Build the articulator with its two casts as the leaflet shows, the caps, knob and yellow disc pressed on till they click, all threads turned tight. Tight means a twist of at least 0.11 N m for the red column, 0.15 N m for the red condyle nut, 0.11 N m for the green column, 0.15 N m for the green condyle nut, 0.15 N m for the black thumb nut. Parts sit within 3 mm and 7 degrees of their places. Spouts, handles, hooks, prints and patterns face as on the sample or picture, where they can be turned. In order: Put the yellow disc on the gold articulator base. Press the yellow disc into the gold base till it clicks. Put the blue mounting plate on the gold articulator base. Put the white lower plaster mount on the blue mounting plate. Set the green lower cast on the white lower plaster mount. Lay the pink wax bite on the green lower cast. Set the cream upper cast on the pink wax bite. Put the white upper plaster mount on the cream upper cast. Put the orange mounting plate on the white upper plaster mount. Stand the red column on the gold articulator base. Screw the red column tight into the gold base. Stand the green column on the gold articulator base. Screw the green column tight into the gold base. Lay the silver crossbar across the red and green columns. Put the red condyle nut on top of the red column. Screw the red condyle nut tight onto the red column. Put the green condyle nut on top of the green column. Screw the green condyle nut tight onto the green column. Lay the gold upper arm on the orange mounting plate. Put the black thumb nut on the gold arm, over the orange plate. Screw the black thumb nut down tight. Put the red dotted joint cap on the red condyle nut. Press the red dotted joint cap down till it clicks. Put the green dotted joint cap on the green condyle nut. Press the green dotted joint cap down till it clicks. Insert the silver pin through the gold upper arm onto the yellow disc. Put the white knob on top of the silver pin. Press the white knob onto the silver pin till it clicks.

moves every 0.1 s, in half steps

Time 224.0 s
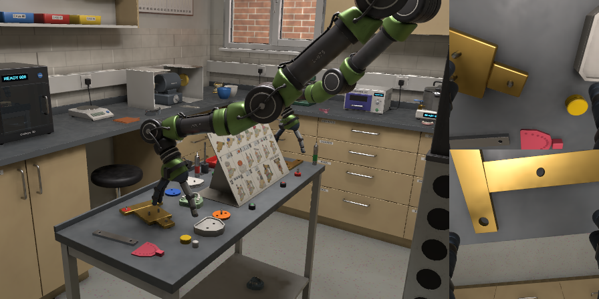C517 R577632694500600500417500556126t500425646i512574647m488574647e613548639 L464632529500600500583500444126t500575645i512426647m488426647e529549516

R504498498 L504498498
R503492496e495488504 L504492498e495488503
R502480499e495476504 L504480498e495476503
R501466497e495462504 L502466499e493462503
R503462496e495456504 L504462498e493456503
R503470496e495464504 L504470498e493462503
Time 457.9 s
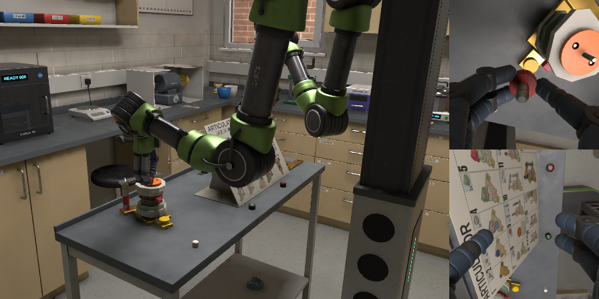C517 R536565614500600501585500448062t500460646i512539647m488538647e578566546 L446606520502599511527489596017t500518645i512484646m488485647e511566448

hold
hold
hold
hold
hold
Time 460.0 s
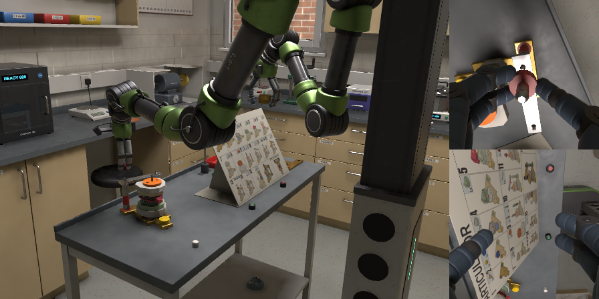C517 R536565614500600500585500448062t500460646i512539647m488538647e578566546 L422605548500600498463502593017t500518645i512484646m488485647e490555472

L503510497497498503500
L504520498495498504500
L504530498494500505500
L504534498
L503532497
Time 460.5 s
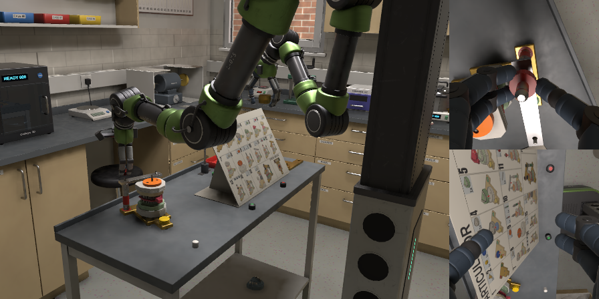C517 R536565614500600500585500448062t500460646i512539647m488538647e578566546 L422611548498600495463504593017t500518645i512484647m488485647e491555473

L503526497
L501520497
L501512497
L501506497
L501502497
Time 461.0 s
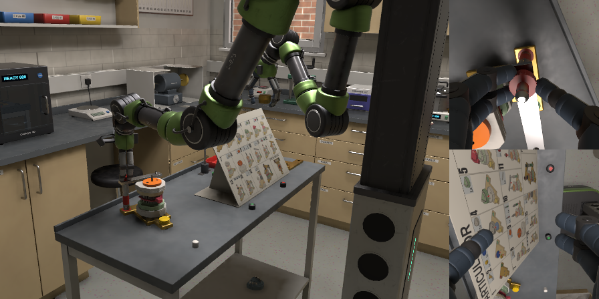C517 R536565614500600500585500448062t500460646i512539647m488538647e578566546 L422615548497600495463504593017t500518645i512484647m488484647e491555473

hold
hold
hold
L501500497500522500500
L501500497500550500500
L501500497500584500500
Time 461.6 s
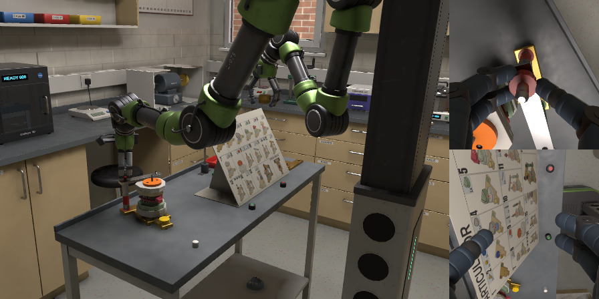C517 R536565615500600500585500448062t500460646i512539647m488538647e578566546 L423615548496600495479504598017t500518645i512484647m488485646e490555473

L501500497500610500500
L501500497502624499500
L501500497501630497500
L501500497501632497500
L501498497501634497500
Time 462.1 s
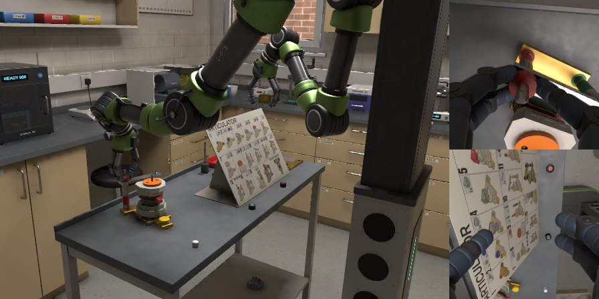C517 R536565614500600500585500448062t500460646i512539647m488538647e578566546 L423615548493600498556505583017t500518645i512484647m488485646e481548477

L500498496501634497500
L500498496501630497500
L501498497499614498500
L501498497499590498500i500505498m500503500
L503498497500558500500
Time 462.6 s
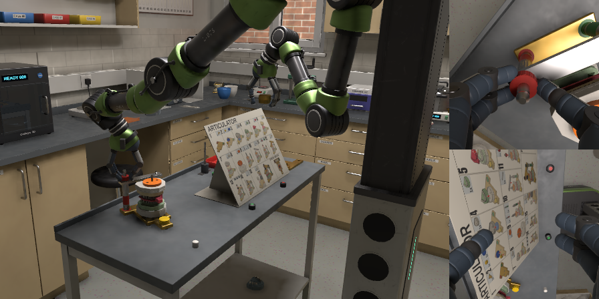C517 R536565614500600500585500448062t500460646i512539647m488538647e578566546 L423615548496600504600504505017t500519645i512485647m488485647e468531489

hold
hold
hold
hold
L504498498495486503500t500495498i500504498m500502499
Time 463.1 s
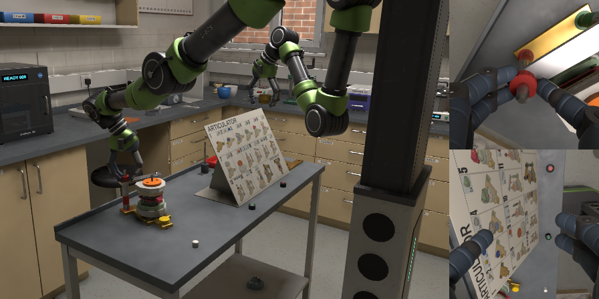C517 R536565614500600500585500448062t500460646i512539647m488538647e578566546 L423615548496600505600504497017t500519645i512485647m488485647e467528491

L504496500489468505500t500498500i500501500m500501500
L503494501488436508500t500501500i500499500m500499500
L503492501492406510500t500503500i500498500m500498500
L502490499495384509500t500503500i500497500m500497500
L504490498497374508500t500503500i500496500m500497500
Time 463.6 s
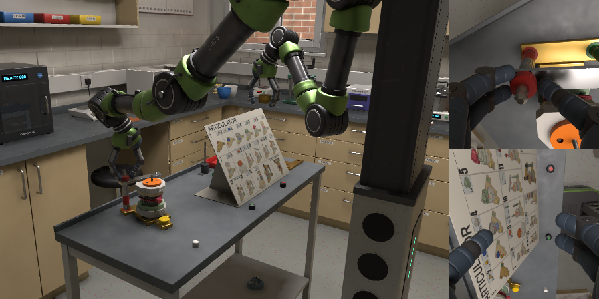C517 R536565615500600500585500448062t500460646i512539647m488538647e578566546 L423614549491599494585511552023t500522646i512482647m488481648e474538486

L502494499498372505500m500498499
L502498499499376503500t500500499i500496500m500497499
L500500500502392499500t500499500
L500502500502414499500
L502502499502446499500
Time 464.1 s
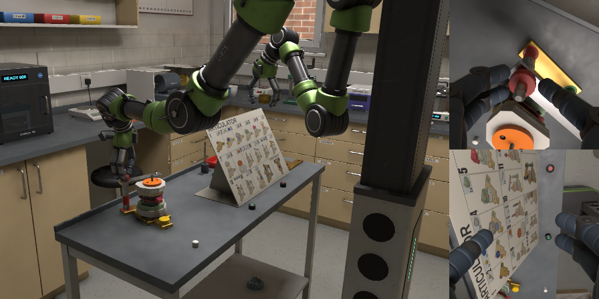C517 R536565614500600500585500448062t500460646i512539647m488538647e578566546 L422614549498599488522512597028t500523646i512478647m488478647e482548479

hold
Lm500501500
L501498497501498502500
hold
hold
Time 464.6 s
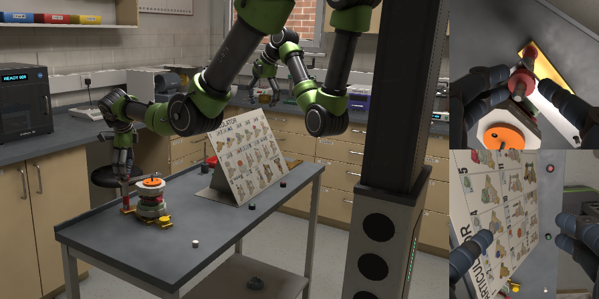C517 R536565614500600500585500448062t500460646i512539647m488538647e578566546 L423614549498599488515512598027t500522646i512478647m488479647e483549478

L503498497500514500500t500495500i500506500m500505500
L503498497500532500500
L503498497500568500500t500498500i500502500m500502500
L503498497500602500500t500497499i500503499m500502499
L505498496500624500500t500494497i500505498m500504498
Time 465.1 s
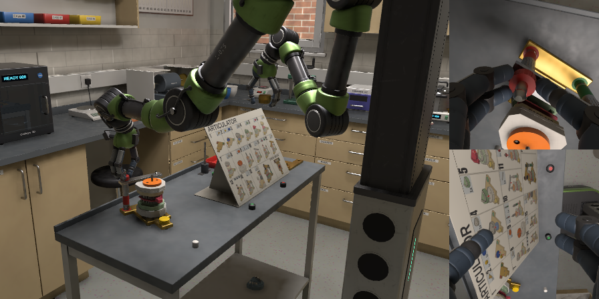C517 R536565614500600500585500448062t500460646i512539647m488538647e578566546 L423614548493599490555513583021t500519646i512482647m488482646e481546480

L504498494500634500500
L504498494499636498500t500493498i500505498m500504499
L502496495499638498500
L502496495499638498500
L501496493499638498500i500503499
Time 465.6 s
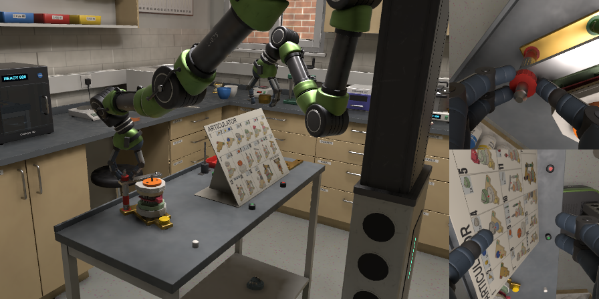C517 R536565615500600500585500448062t500460646i512539647m488538647e578566546 L423614548487599499599513508019t500519645i512483646m488483646e473535489

L501496493499638498500
L499496494499638498500
L499496494500638500500
L499496494500638500500
L497496495501638502500
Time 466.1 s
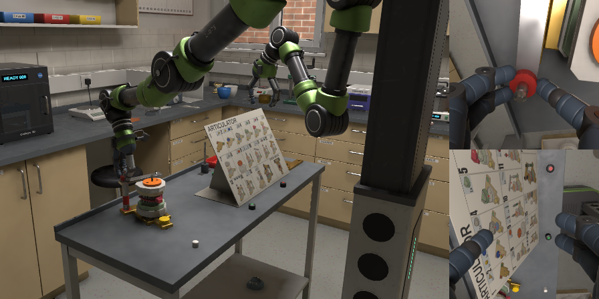C517 R536565614500600500585500448062t500460646i512539647m488538647e578566546 L423614548494599511552512415019t500519645i512483646m488483646e472527496

L496496495499638503500
L497496497499638503500
L497496497499638503500
L497496499499638503500
L496496500499638503500
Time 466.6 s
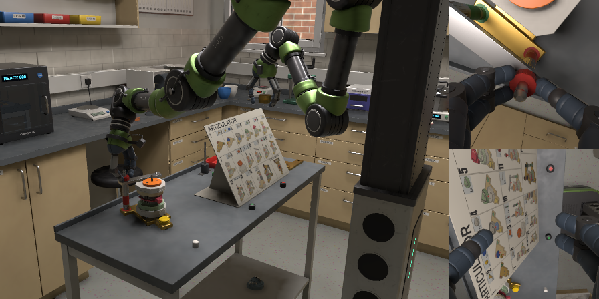C517 R536565614500600500585500448062t500460646i512539647m488538647e578566546 L422614547507599511456513411019t500519645i512483646m488483646e480537492

L496496500502638504500
L498496501502640504500
L498496501502638504500
L500498500501638502500
L500498500501638502500
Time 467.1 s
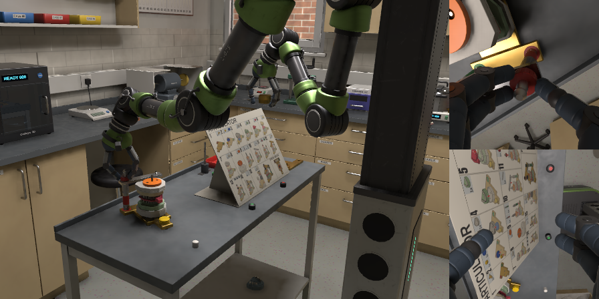C517 R536565614500600500585500448062t500460646i512539647m488538647e578566546 L422614548513599501401513491019t500519645i512483646m488483646e487548484

L500498500501634502500
L500498500503618503500
L500496500503594501500
L500496500503558501500
hold
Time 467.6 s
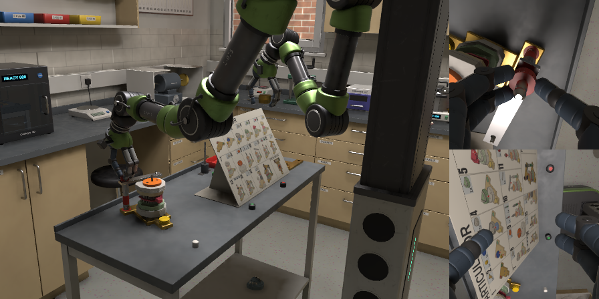C517 R536565614500600500585500448062t500460646i512539647m488538647e578566546 L422614548510599493418513556018t500518645i512482646m488483646e489552478

L499498498503510501500
hold
hold
L501498497500500500500
L500498496500492500500t500497499i500503500m500502500
L500498496500480500500t500501500i500501500m500501500
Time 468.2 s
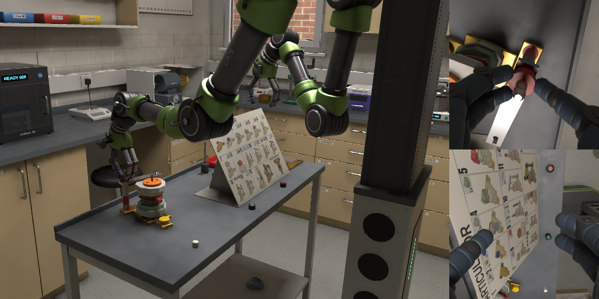C517 R536565615500600500585500448062t500460646i512539647m488538647e578566546 L422614548510599493420512559019t500518645i512481647m488482646e489552478

L500498496500452500500t500502500i500499500m500499500
L501498493500416500500t500503500i500497500m500497500
L501498493500386500500
L499498494500368500500
L500496496498364501500t500501500
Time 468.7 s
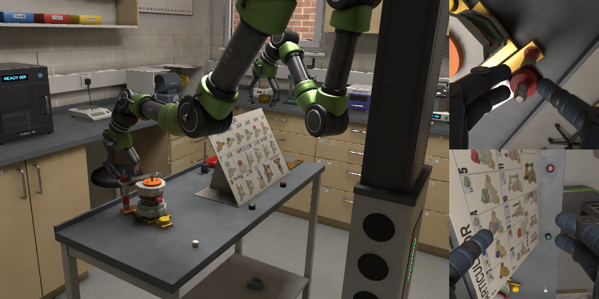C517 R536565614500600500585500448062t500460646i512539647m488538647e578566546 L422614548513599500401513503025t500521645i512479647m488479647e488550481

L500496496498362501500
L502496495498362501500t500501500
L502496495499362503500t500501500
L503496497498362501500
L505496496498362501500
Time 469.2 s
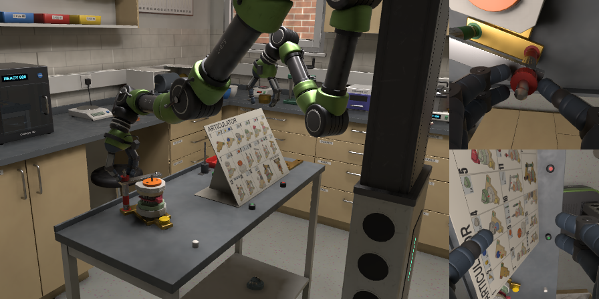C517 R536565615500600500585500448062t500460646i512539647m488538647e578566546 L422614548507599511446513417027t500522646i512478647m488479647e482541490

L504496494498362501500
L504496494498364501500
L504494494500364500500
L505494496500364500500
L505496496499362498500
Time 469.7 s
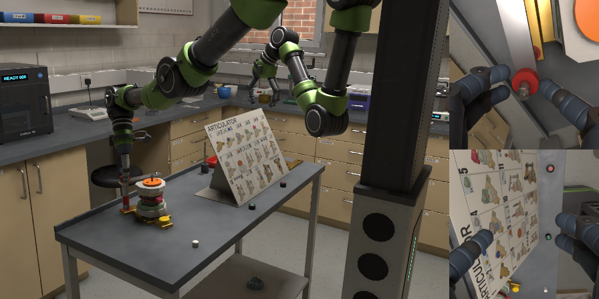C517 R536565615500600500585500448062t500460646i512539647m488538647e578566546 L423614548494599511541513410027t500523646i512478647m488479647e474530495

L505498496499362498500
L504498498499362498500
L504498498500362500500
L504498498502362499500
L504498498502362499500
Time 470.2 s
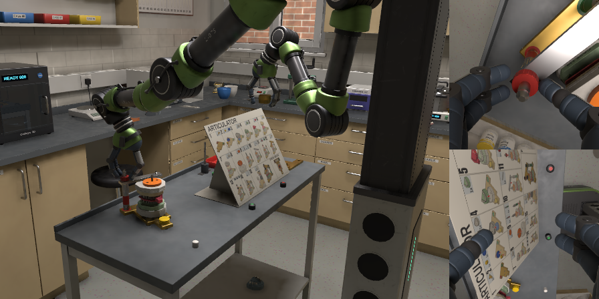C517 R536565615500600500585500448062t500460646i512539647m488538647e578566546 L423614548487599501598513487027t500523646i512478647m488479647e472532491

L504498498502362499500
L502500499502364499500
L502500499502364499500
L500500500502362499500
L500500500502374499500
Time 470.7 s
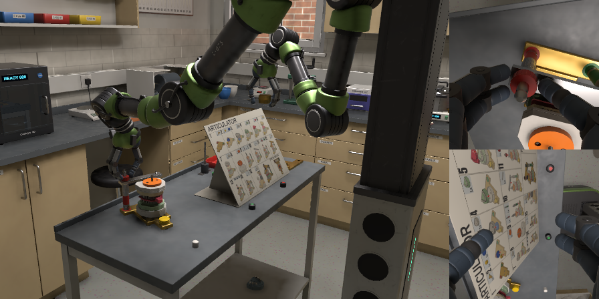C517 R536565614500600500585500448062t500460646i512539647m488538647e578566546 L422614548492599490563513577027t500523646i512478647m488479647e479544482

L502498499502392499500
L502498499502424499500
L502498499502458499500
hold
L501498497501496502500
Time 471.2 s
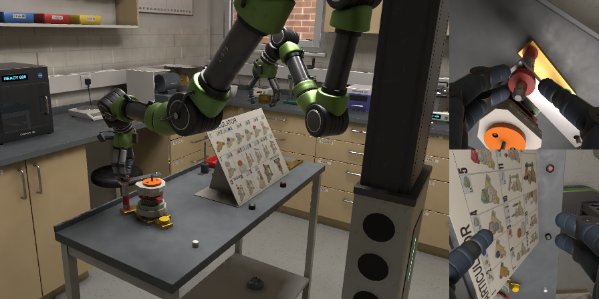C517 R536565614500600500585500448062t500460646i512539647m488538647e578566546 L423614549499599488516512598027t500523646i512478647m488479647e483549478

hold
hold
L503500497500514500500t500496500i500505500m500505500
L503500497500532500500t500495500i500506500
L503498497500568500500t500495500
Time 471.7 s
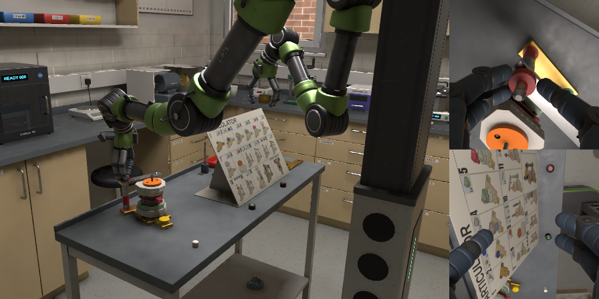C517 R536565614500600500585500448062t500460646i512539647m488538647e578566546 L423614549497599488522512597022t500520646i512481647m488481647e483549478

L503498497500602500500t500497499i500503499m500502499
L503498497500624500500t500494497i500505497m500504498
L505498496500634500500
L505496496499636498500t500493498i500505499m500505499
L504496494499638498500
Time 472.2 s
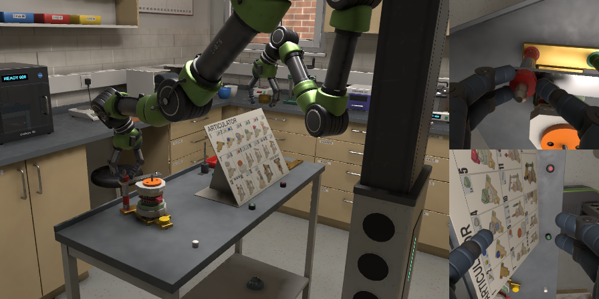C517 R536565615500600500585500448062t500460646i512539647m488538647e578566546 L423614548489599494587513547019t500519645i512483646m488483646e476540484

L502496495499638498500
L501496493499638498500i500504499
L501496493499638498500
L501496493499638498500
L499496494500638500500
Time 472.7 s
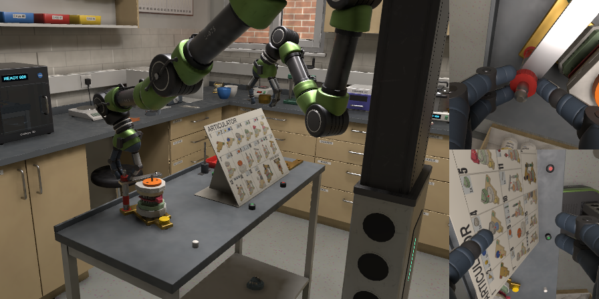C517 R536565614500600500585500448062t500460646i512539647m488538647e578566546 L423614548489599505591512460018t500519645i512484647m488484647e471528494

L499496494498638501500
L497496495498638501500
L497496495498638501500
L496496495499638503500
L497496497499638503500
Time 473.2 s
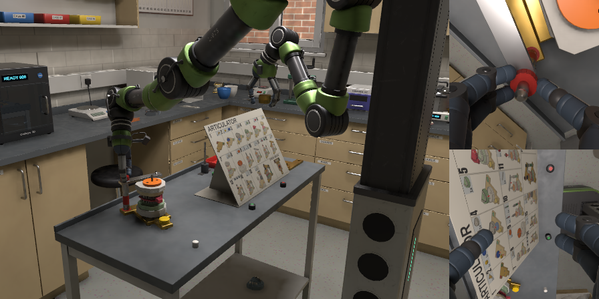C517 R536565615500600500585500448062t500460646i512539647m488538647e578566546 L423614548500599513504513401019t500519645i512484647m488484647e476532495

L497496497499638503500
L497496497501638502500
L497496499501638502500
L499498498501638502500
L500498500499638503500
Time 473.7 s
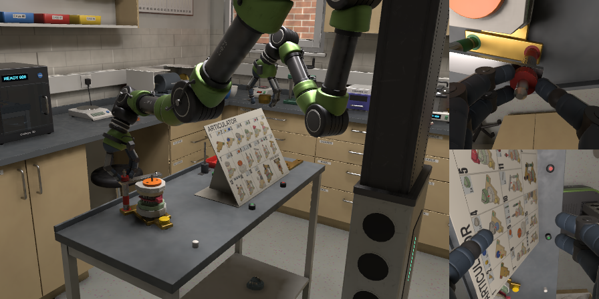C517 R536565615500600500585500448062t500460646i512539647m488538647e578566546 L422614548511599507418513444018t500519645i512483647m488485646e485544487

L500498500501638502500
L500498500501638502500
L499498498501634502500
L499498498502618504500i500506498m500502499
L499496498502594504500
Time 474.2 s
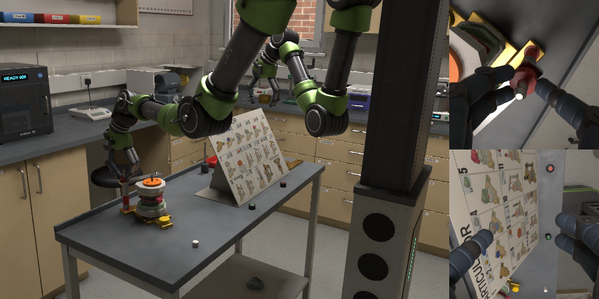C517 R536565614500600500585500448062t500460646i512539647m488538647e578566546 L422614548512599495408513537018t500518645i512482647m488484646e489551479

L499496498501558502500
hold
L498498496502510499500
hold
L500498496
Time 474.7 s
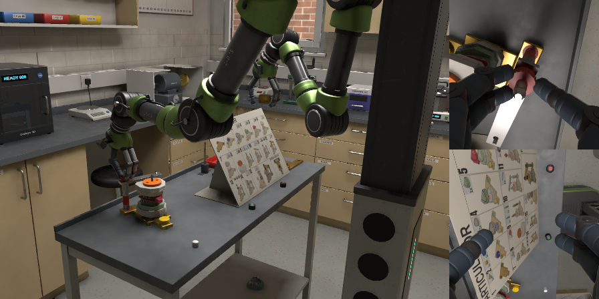C517 R536565615500600500585500448062t500460646i512539647m488538647e578566546 L422614549510599493421512560018t500518645i512482647m488483647e489552478

hold
L500498496500492500500t500497499i500504499m500503499
L500498496498478501500t500499500i500500501m500500501
L500498496498450501500t500502500i500498500m500498500
L499498494499414498500t500503500i500497500m500497500
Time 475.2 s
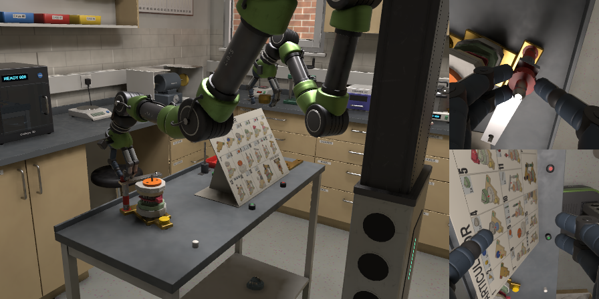C517 R536565615500600500585500448062t500460646i512539647m488538647e578566546 L422614548510599494415512551021t500519646i512480648m488482647e489552478

L501498493500384500500t500503499i500497499m500497499
L501498493500368500500t500502500
L502496495498364501500m500498500
L500496496499362503500
L500496496499362503500
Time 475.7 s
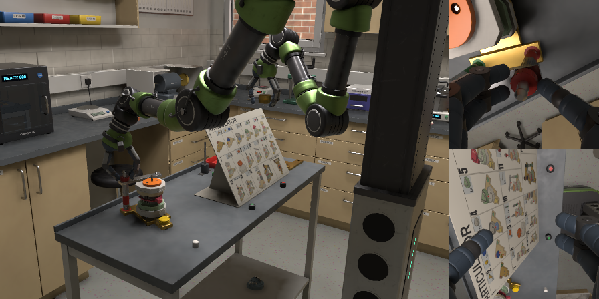C517 R536565614500600500585500448062t500460646i512539647m488538647e578566546 L422614548512599505408513463027t500522645i512478647m488479647e486547485

L502496495498362501500
L502496495498364501500t500501500
L504496494498364501500
L504496494498364501500i500501500
L504494494500362500500
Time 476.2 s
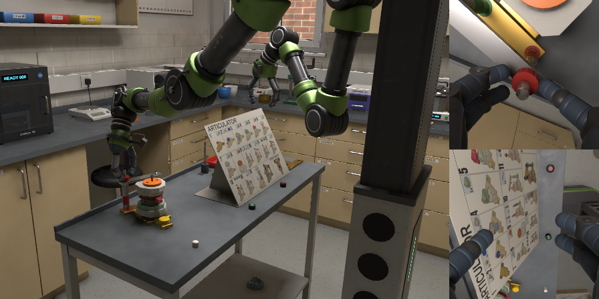C517 R536565615500600500585500448062t500460646i512539647m488538647e578566546 L423614548502599512482512402028t500523645i512478647m488479647e479536493

L504494494500362500500
L505496496499362498500
L505496496499362498500
L505496496499362498500
L505498496500362500500
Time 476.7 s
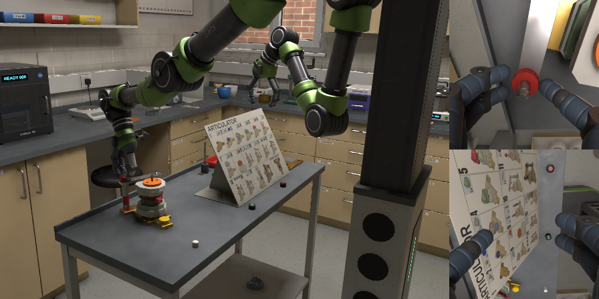C517 R536565615500600500585500448062t500460646i512539647m488538647e578566546 L423614548491599508574512434028t500523645i512478647m488479647e471527495

L504498498500364500500
L504500498500364500500
L504498500502362499500
L502500499502362499500
L502500499502362499500
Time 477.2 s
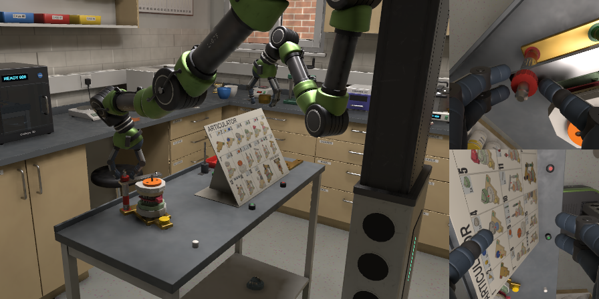C517 R536565614500600500585500448062t500460646i512539647m488538647e578566546 L423614548487599496595513527028t500523645i512478647m488479647e474537487

L502500499502362499500
L502500499502362499500
L500498500502374499500
L500498500502394499500
L502498499502424499500
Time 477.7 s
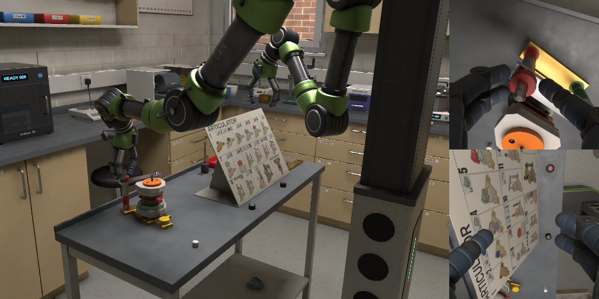C517 R536565614500600500585500448062t500460646i512539647m488538647e578566546 L422614549495599488540513591028t500523645i512478647m488479647e481547479

hold
hold
L501498497501496502500
hold
hold
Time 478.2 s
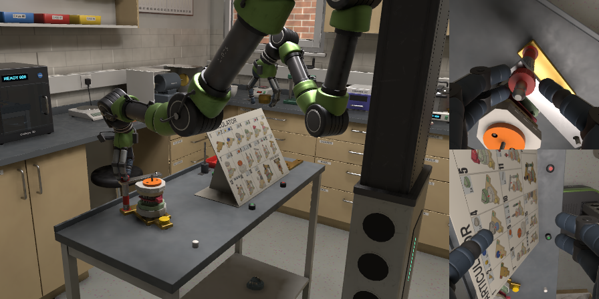C517 R536565615500600500585500448062t500460646i512539647m488538647e578566546 L423614549498599488515512598028t500523645i512478647m488479647e483549478

L501498497500514500500t500496500i500505500m500504500
L503500497500532500500t500495500m500505500
L503498497500568500500t500495500m500505500
L503498497500602500500t500498499i500503499m500502499
L503498497500624500500t500495498i500505498m500503499
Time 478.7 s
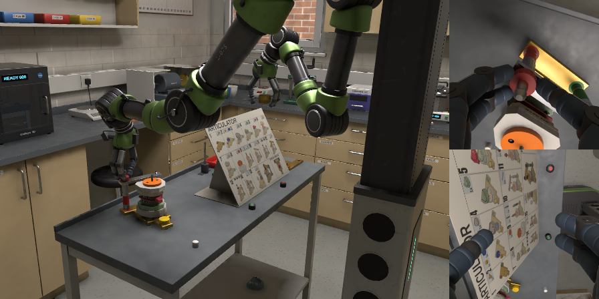C517 R536565614500600500585500448062t500460646i512539647m488538647e578566546 L423614548494599489547513588020t500520646i512482647m488482647e481546480

L505498496500634500500t500494498i500506498m500504499
L505498496501636497500t500493498m500504499
L504498494501638497500
L502496495499638498500
L501496493499638498500t500494498
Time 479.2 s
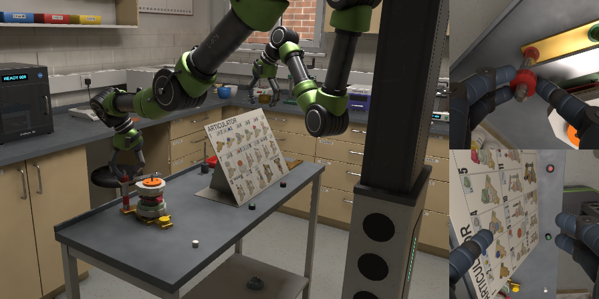C517 R536565614500600500585500448062t500460646i512539647m488538647e578566546 L423614548487599499599513509019t500519645i512484646m488483646e473535488

L501496493499638498500
L501496493499638498500
L499496494500638500500
L499496494498638501500
L497496493499638503500
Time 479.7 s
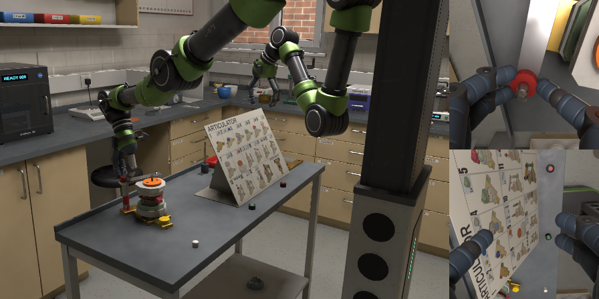C517 R536565614500600500585500448062t500460646i512539647m488538647e578566546 L423614548493599510560512421019t500520645i512484646m488483646e471527496

L497496495499638503500
L496496495499638503500
L497496497499638503500
L497498497499638503500
L497498499501638502500
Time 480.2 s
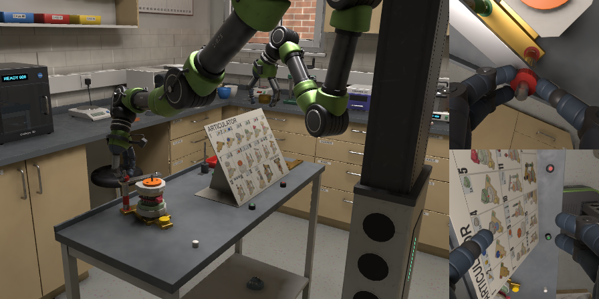C517 R536565614500600500585500448062t500460646i512539647m488538647e578566546 L422614548505599512465513407019t500520645i512484646m488483646e480538492

L496498500501638502500
L497498499501638502500
L500498500499638503500
L500498500499638503500
L500498500501638502500
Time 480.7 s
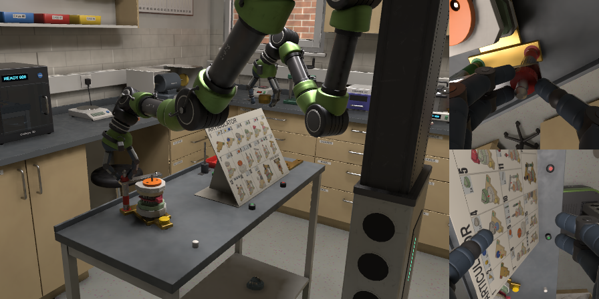C517 R536565615500600500585500448062t500460646i512539647m488538647e578566546 L422614548513599504405513472018t500519645i512483647m488484646e487548484

L500498500501634502500
L499498498501616502500
L499498498501594502500
L499498498503558501500
L499500498503530501500
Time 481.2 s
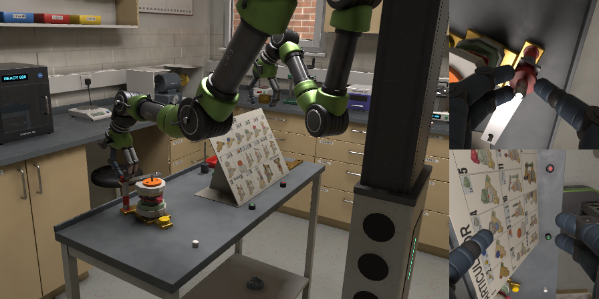C517 R536565614500600500585500448062t500460646i512539647m488538647e578566546 L422614549510599493418513556018t500518645i512482647m488484646e489552478

hold
hold
L500498496
hold
hold
hold
